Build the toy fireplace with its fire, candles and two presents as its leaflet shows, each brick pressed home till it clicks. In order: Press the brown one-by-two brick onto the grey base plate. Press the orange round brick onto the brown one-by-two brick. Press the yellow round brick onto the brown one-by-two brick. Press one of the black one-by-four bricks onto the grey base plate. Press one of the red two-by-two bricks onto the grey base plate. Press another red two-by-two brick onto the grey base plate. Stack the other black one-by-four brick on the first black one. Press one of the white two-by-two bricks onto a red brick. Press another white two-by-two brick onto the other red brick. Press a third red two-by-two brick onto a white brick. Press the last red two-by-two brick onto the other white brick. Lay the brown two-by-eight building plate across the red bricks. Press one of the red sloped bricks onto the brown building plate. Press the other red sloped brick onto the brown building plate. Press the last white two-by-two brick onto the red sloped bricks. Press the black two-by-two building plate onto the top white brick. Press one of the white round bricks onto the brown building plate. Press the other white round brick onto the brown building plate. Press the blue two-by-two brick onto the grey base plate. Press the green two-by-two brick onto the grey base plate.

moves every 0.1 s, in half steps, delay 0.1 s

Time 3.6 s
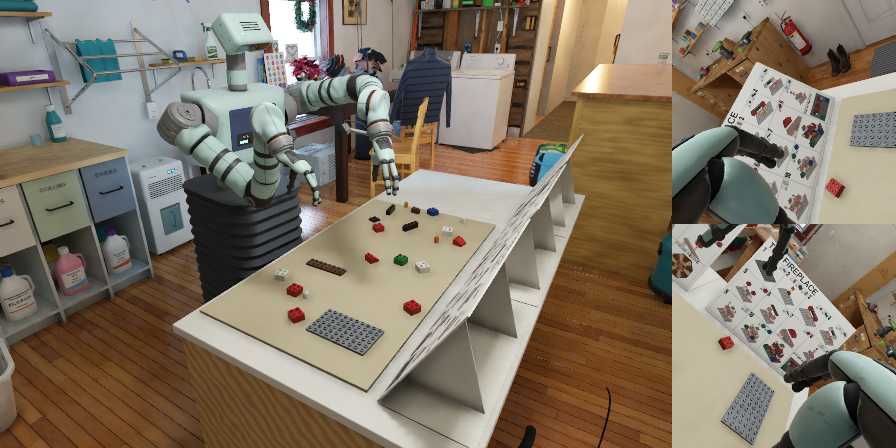C525 R476593494500600500575500434080t513490603i518589604m503590605e438608544 L525589502500600501468499595080t513510603i518411604m503410605e514541598

hold
hold
hold
L496494502
L495492504
L496494505
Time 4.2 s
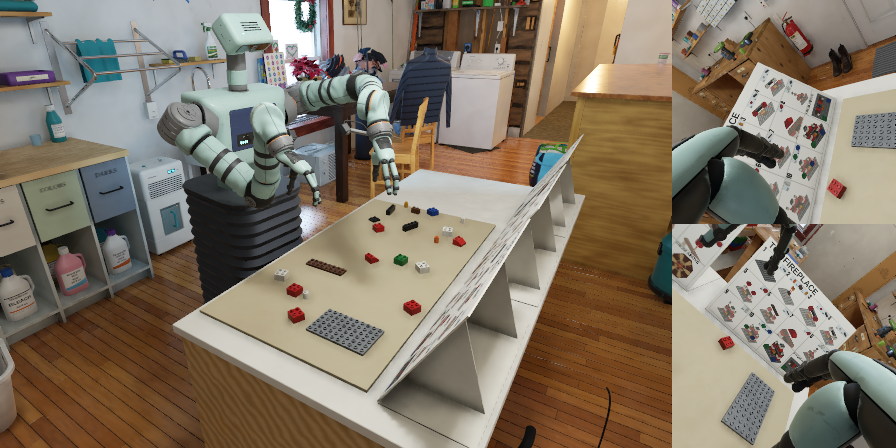C525 R476593494500600500575500434080t513490603i518589604m503590605e438608544 L525588502500600500467500595080t513510603i518411604m503410605e514541598

hold
hold
hold
R499494502
R503484500495498496500
R512466497489496495500
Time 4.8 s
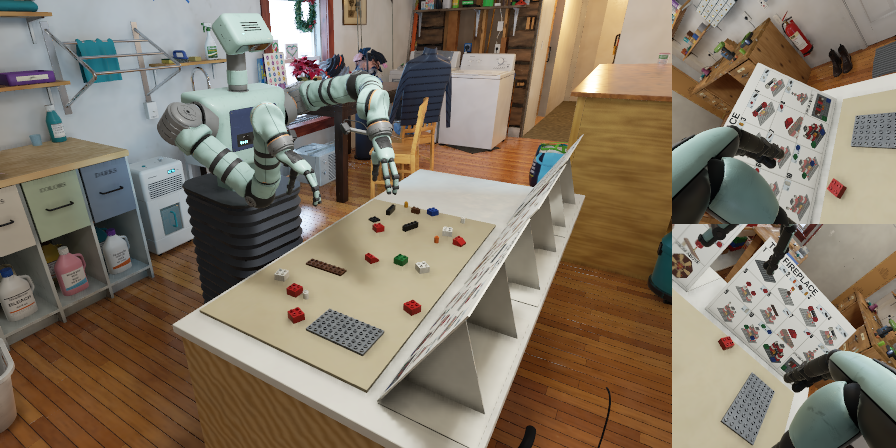C525 R476591494501600499576499435080t513490603i518589604m503590605e438608543 L525588502500600500467500595080t513510603i518411604m503410605e514540598

R521444495483494490500e495488456
R530426497475490487500e490482439
R534412500471486486500e488474427
R537402507466482485500e485462415
R538398515462480487500e478452405
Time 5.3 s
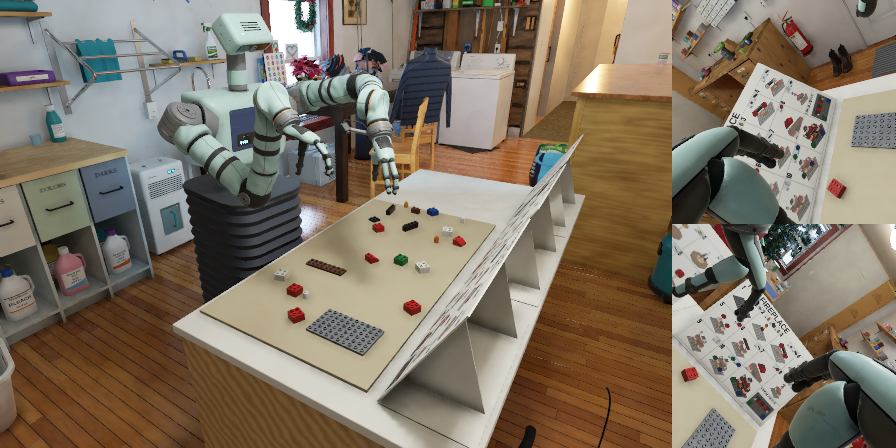C525 R486571492513596475581475447080t513490603i518589604m503590605e437601528 L525588502500600500467500595080t513510603i518411604m503410605e514540598

R538404523461478492500e470438399
R534418525464478496500e459426396
R528438520466478503500e448414398
R517462507470482510500e436404404
R501484488475490517500e421394411
